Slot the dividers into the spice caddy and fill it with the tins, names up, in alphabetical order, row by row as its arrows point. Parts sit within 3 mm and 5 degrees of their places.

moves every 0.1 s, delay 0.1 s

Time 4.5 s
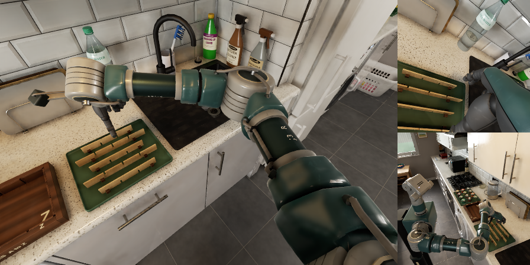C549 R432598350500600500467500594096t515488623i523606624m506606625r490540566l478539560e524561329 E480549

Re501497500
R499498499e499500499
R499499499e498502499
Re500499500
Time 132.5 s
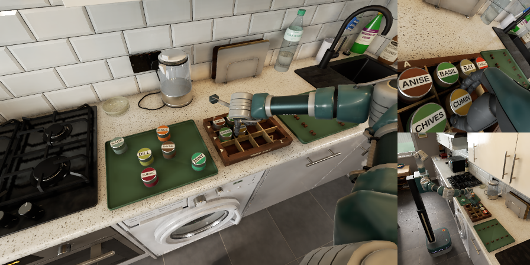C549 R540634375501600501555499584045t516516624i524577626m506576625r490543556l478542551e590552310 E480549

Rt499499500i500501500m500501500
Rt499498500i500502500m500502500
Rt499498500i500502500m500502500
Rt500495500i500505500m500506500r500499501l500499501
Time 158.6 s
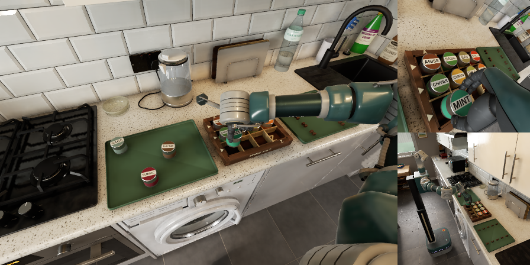C549 R530619355500600500554500584045t515516624i523576626m506576625r490543556l478542551e593550308 E480549

R501522499
R501525499501499500500e496505503
R500525499
R500521499
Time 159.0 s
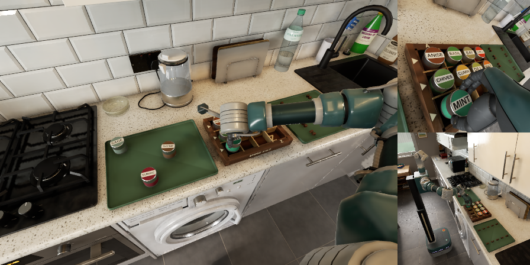C549 R531628355500600501553499585045t515516624i523576626m506576625r490543556l478542551e592552309 E480549

R499514498
R499508498t500513498i499493499m501493498
R499502499t500505500i500498500m500498500
R500499499t500499500i500501500m500501500
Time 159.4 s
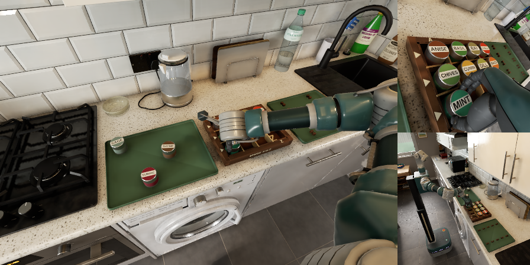C549 R530633355500600501553499585046t515515624i523576626m506576625r490543556l478542551e591554310 E480549

Rt500499500i500501500
Rt500499500i500502500m500502500
Rt500498500i500502500m500502500
Rt500495500i500506500m500506500r500499501l500499501
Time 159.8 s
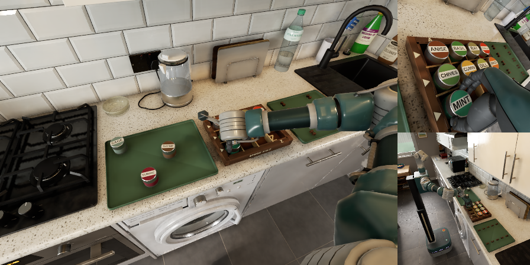C549 R531633356500600501553499585050t515513624i524578626m506578626r490543556l478542551e591554310 E480549

Ri500507500m500507500r500499502
Rr500498506l500499504
Ri500502500r500499504l501498505
R499496498r500499507l501499505
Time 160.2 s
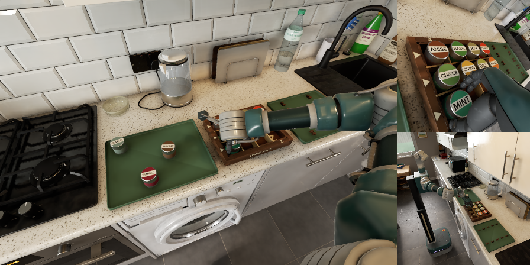C549 R531633356500600501553499585061t515509624i524585626m506585626r490541560l478540554e591554310 E480549

R499488498r500499505
R496482499r500499503l500500503
R490479500r500500501
R477482500500499499500t500498500i500502500m500502500r500500501
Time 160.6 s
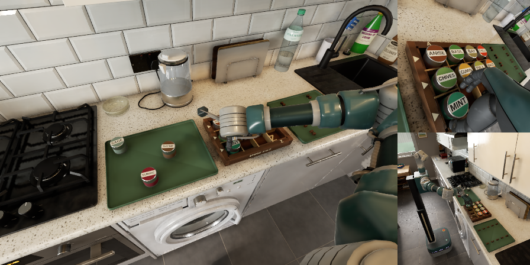C549 R530628356500600501553499585062t515508624i524585626m506585626r490540565l478539558e591552309 E480549

R461487500l501500501
R449492501500498499500
R444497501500498500500
R443499501500498500500e450497526
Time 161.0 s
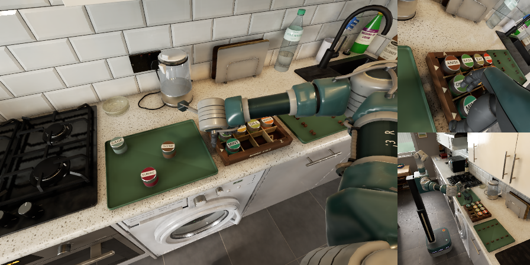C549 R514623356501600501551499586065t515507624i524587626m506587626r490540566l479539560e581551317 E480549

R442499501500498500500
R442498501500497500500
R442500501500497500500
R442500501
